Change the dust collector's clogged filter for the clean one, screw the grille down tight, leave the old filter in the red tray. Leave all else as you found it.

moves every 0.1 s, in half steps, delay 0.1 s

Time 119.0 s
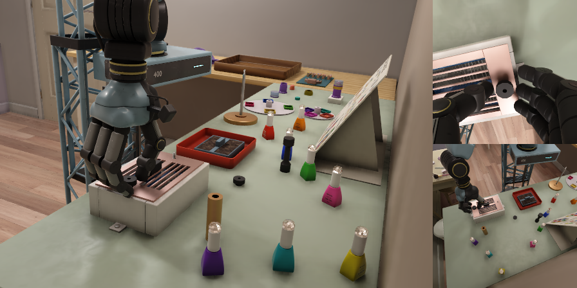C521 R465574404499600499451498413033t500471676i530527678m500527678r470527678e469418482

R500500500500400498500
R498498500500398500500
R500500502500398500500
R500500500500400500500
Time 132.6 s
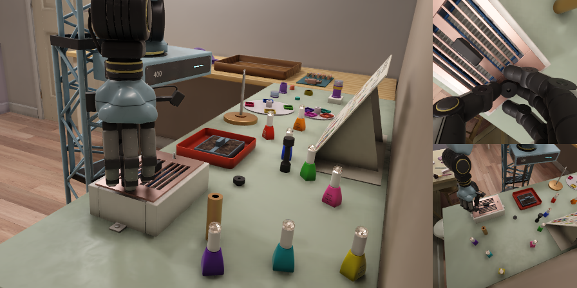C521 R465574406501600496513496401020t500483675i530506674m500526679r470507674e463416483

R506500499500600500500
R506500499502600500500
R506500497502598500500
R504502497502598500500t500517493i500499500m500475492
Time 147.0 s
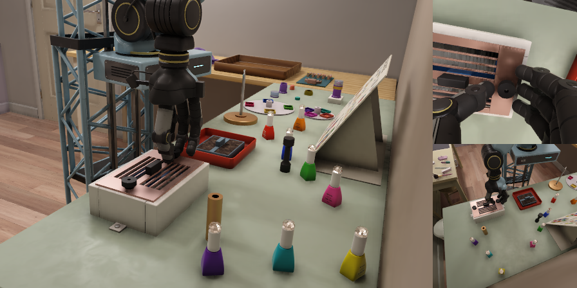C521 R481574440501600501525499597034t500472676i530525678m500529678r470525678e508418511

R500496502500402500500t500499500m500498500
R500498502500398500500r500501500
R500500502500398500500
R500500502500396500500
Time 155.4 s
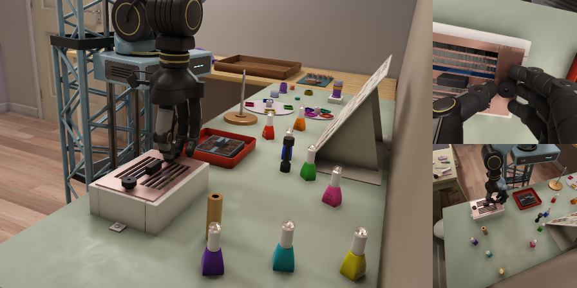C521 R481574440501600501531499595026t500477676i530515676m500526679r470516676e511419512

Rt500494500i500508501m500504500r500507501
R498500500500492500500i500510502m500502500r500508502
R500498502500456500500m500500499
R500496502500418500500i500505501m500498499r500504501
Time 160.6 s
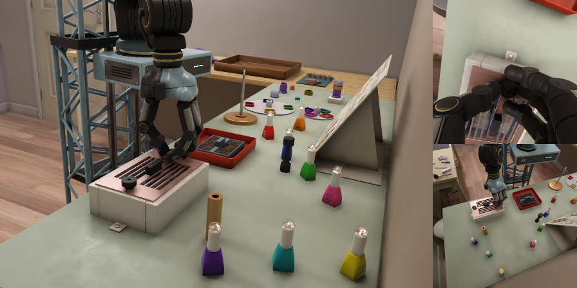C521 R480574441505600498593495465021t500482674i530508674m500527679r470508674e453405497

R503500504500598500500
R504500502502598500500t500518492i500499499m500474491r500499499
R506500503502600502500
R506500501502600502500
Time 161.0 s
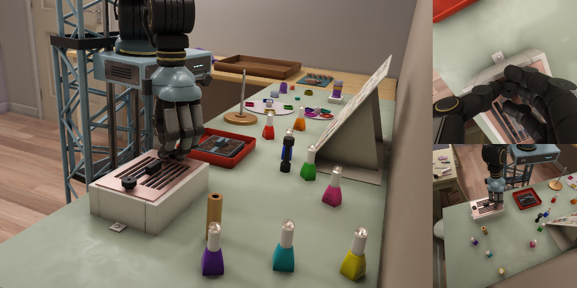C521 R481574442503600496545495411021t500482675i530507674m500527680r470507674e463405501

R506500501500598500500
R504500500500598500500e543504511
R504500498502600500500
R504500498502600500500
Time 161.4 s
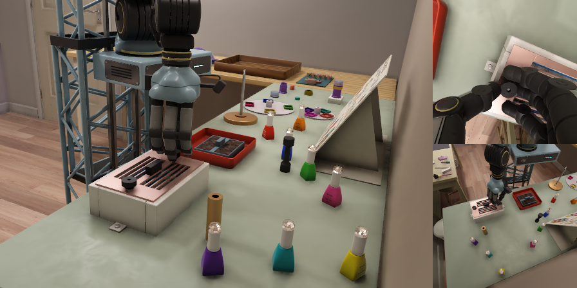C521 R482574442499600495472495404021t500482675i530506673m500527679r470506673e473405504

R504500498502600500500
R504502497500600500500
R502500496500600500500
R502500496500602500500
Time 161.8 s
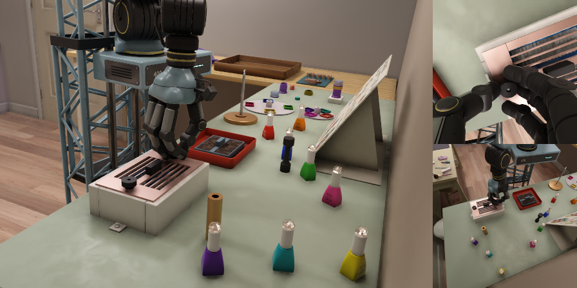C521 R483574441497600497414496449021t500482675i530506673m500527679r470506673e484408506

R501502494502604498500
R501500494502604498500
R498500496500606500500
R497500496500608500500
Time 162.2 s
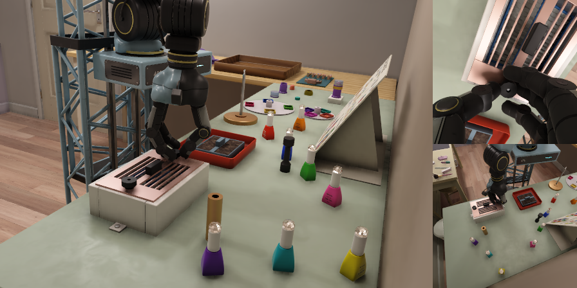C521 R483574440496600501403496524021t500482675i530506673m500527679r470506673e496412508

R497500496500608498500
R495500495500606498500
R496500498500574500500
R498500500500530500500
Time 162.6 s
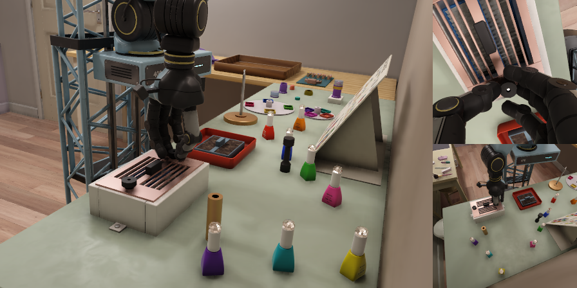C521 R482574439498600503448496585020t500483675i530506673m500526679r470506673e505417509

R500500500t500517494m500474491r500500501
R500500500
Rt500514494m500478492
R500500502496502498500t500506497m500490497r500500499
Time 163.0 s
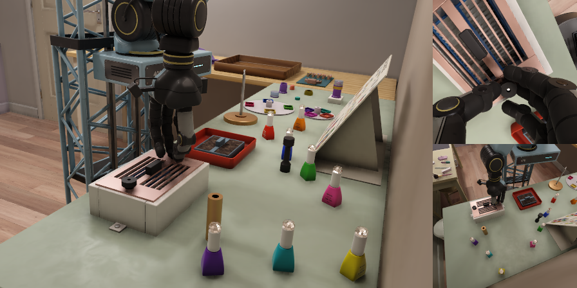C521 R482574439498600504452496588020t500483675i530506673m500526679r470507674e505417509

R498500504493504495500t500500499m500499500r500500499
Rt500499499i500501500m500501500r500501499
R498500502t500500499i500502500r500502500
R498500502498500500500t500500499
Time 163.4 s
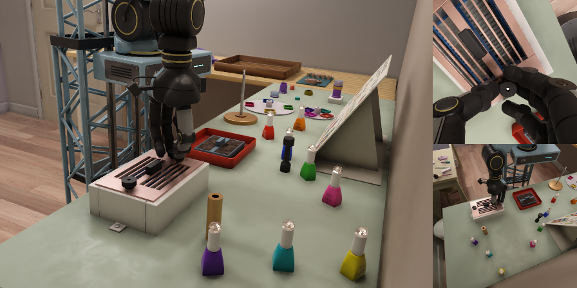C521 R482574440500600500453500588023t500480675i530507673m500527679r470507673e502415510

R496498503t500499499i500503500m500503500r500503500
R496498503t500494500i500509502m500506500r500509502
R498498504t500492500i500515503m500505499r500515503
R498482504t500491501i500515504m500501499r500515504
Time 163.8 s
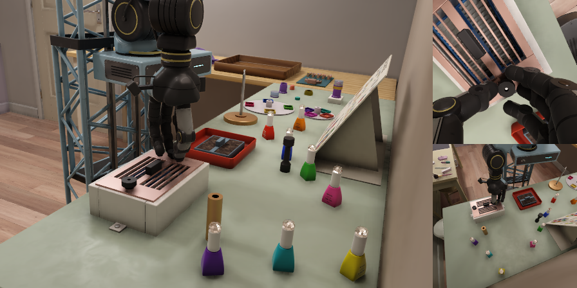C521 R482574440500600499453501588031t500476675i530512674m500531679r470512674e502414510

R498464502500496500500t500497501i500509503m500496499r500509503
R500438500500474500500t500497501i500508502m500499500r500507502
R500416502500446500500t500495500i500508501m500504500r500508501
R497400506500428500500t500492500i500511501m500508500r500511501
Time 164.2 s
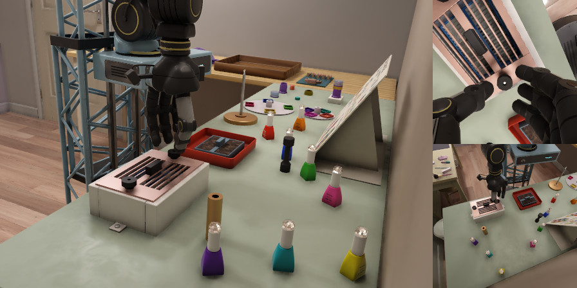C521 R482564440500600499442501581036t500470676i530526678m500530678r470525678e494407519

R495398511500422502500t500489500i500512500m500511500r500512500
R493418523500430502500t500488500i500512500m500511500r500512500
R488444535502442502500t500488500i500512500m500511500r500512500
R483470538502454500500m500507500
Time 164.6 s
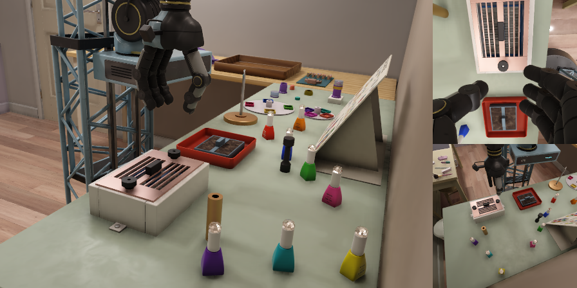C521 R480545444500600499408501540059t500459676i530539678m500542678r470539678e476397532

R485490539500462500500m500503500
R491500527500478500500
R497500512m500499500
hold
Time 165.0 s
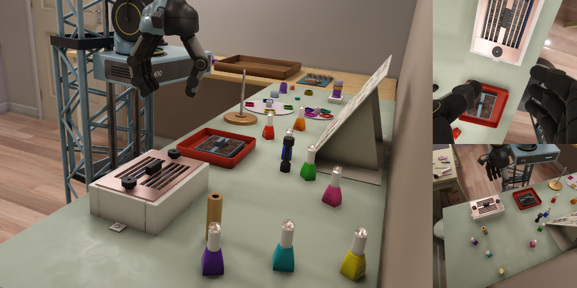C521 R478542451501600499402501518070t500453676i530545678m500546678r470545678e468394536

R500500500502500500500
hold
R500500498
hold
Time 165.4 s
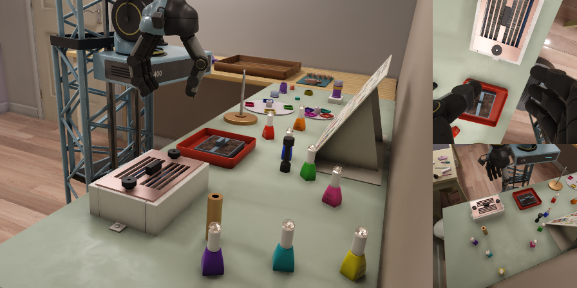C521 R478542451501600500402501518069t500453676i530545678m500546678r470545678e468394535

hold
hold
hold
hold
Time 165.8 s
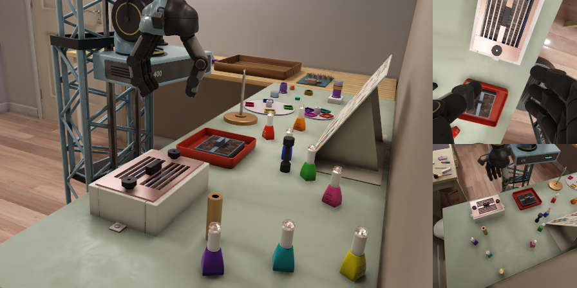C521 R478542451501600500402501518069t500453676i530545678m500546678r470545678e468394535

hold
hold
hold
hold
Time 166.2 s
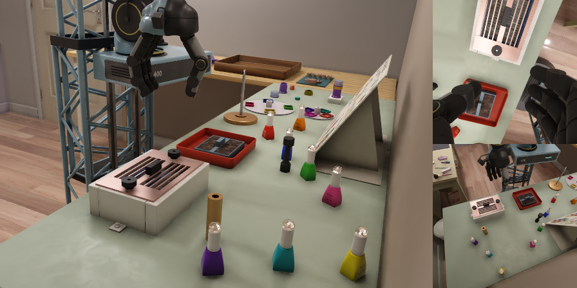C521 R478542451501600500402501518069t500453676i530545678m500546678r470545678e468394535

done
